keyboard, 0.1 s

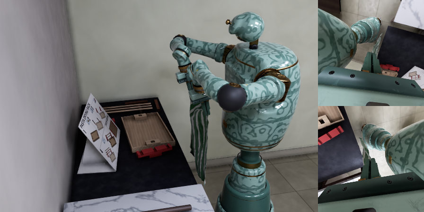R 151 600 1484, 25 97 -7, 96 -24 17, 3. L 191 600 1251, 21 97 14, -96 24 -16, 3. Base. Camera 1002, -1 41 91, 100 3 0

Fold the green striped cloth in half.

R> z2 L> x2
